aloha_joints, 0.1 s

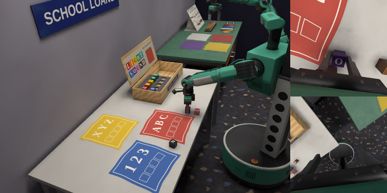R joints 148 4 -128 59 -28 101 -139, 577 -31 432, 0 0 -100, 0 -100 0, 110. L joints 43 128 -68 118 108 -63 31, 245 645 25, 0 0 -100, 64 -77 0, 46. Torso joints 462. Base. Camera -660 1674 961, 69 -51 -52, -63 -77 -7
[0.754, 2.237, -1.180, 2.066, 1.878, -1.100, 0.547, 0.42, 2.575, 0.066, -2.231, 1.025, -0.485, 1.765, -2.432, 1.00, 0.462, 0.000, 0.000, 0.000]

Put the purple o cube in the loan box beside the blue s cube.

[0.754, 2.237, -1.179, 2.064, 1.880, -1.104, 0.545, 0.35, 2.575, 0.066, -2.231, 1.025, -0.485, 1.765, -2.432, 1.00, 0.462, 0.000, 0.000, 0.000]
